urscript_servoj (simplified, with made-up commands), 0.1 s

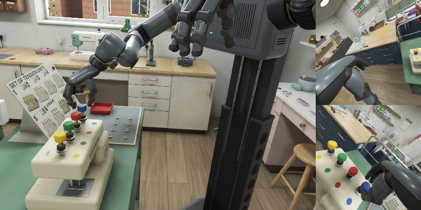R joints 26 52 -47 112 18 -79 79, 578 -225 261, 1 0 -100, 93 -37 0, 34, tips 17 21 123, 26 72 125, 6 72 124, -13 41 67. L joints 37 67 -12 127 61 -95 48, 548 258 542, 0 0 -100, -100 0 0, 96, tips 17 13 122, 29 -106 123, 6 -107 125, -18 -107 121. Torso joints 865. Camera 858 515 597, -59 -70 -40, -78 62 6
right: servoj([0.4523, 0.9099, -0.8160, 1.9472, 0.3060, -1.3736, 1.3722])
right: rq_move(164)
right: set_thumb([0.017, 0.021, 0.123])
right: set_index([0.026, 0.072, 0.125])
right: set_middle([0.006, 0.072, 0.124])
right: set_ring([-0.013, 0.041, 0.067])
left: servoj([0.6399, 1.1744, -0.2166, 2.2106, 1.0620, -1.6592, 0.8383])
left: rq_move(0)
left: set_thumb([0.017, 0.013, 0.122])
left: set_index([0.029, -0.106, 0.123])
left: set_middle([0.006, -0.107, 0.125])
left: set_ring([-0.018, -0.107, 0.121])
set_torso([0.865])

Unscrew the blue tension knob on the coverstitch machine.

right: servoj([0.4408, 0.8978, -0.8286, 1.9237, 0.2826, -1.3482, 1.3795])
right: rq_move(173)
right: set_thumb([0.017, 0.022, 0.123])
right: set_index([0.026, 0.071, 0.125])
right: set_middle([0.006, 0.070, 0.124])
right: set_ring([-0.013, 0.040, 0.067])
